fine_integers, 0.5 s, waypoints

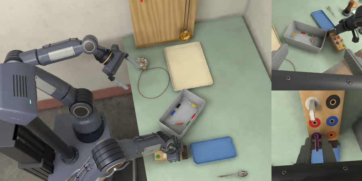R 503 -19 840, 34 1 -94, -3 100 0, 18. L 313 250 1137, 69 -37 -62, -44 -90 5, 110. Camera 414 -386 2193, -7 47 -88, 100 -3 -9
50330,-1940,84034,-384,27938,65,1810,31268,24987,113653,25656,-5582,12306,11000

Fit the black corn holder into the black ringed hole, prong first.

50299,-1895,86327,-402,27949,64,1808,33660,24835,111249,26173,-6683,11213,7000
